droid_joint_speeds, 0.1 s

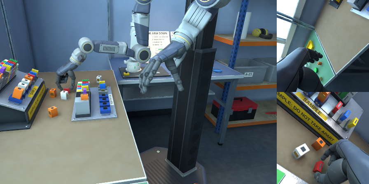R joints 29 4 -19 94 -5 -62 10, 483 -288 832, 0 0 -100, 95 -32 0, 19, tips 15 23 124, 15 72 125, 6 43 74, -10 40 66, -21 39 59. L joints -81 30 116 142 0 -93 -77, 341 280 1003, 15 36 -92, -92 38 0, 96, tips 15 12 123, 21 -106 124, 4 -106 125, -13 -107 122, -28 -104 102. Torso joints 659. Base. Camera 727 716 1244, -52 -75 -40, -83 56 3

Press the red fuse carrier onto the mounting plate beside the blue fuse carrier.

[0.00, 0.00, 0.00, 0.00, 0.00, 0.00, 0.00, 0.84, 0.001, 0.019, 0.000, 0.001, -0.019, 0.000, 0.000, 0.000, 0.000, 0.000, 0.000, 0.000, 0.000, 0.000, 0.000, 0.00, 0.00, 0.00, 0.00, 0.00, 0.00, 0.00, 0.00, 0.000, 0.000, 0.000, 0.000, 0.000, 0.000, 0.000, 0.000, 0.000, 0.000, 0.000, 0.000, 0.000, 0.000, 0.000, 0.000, 0.000, 0.000, 0.00]
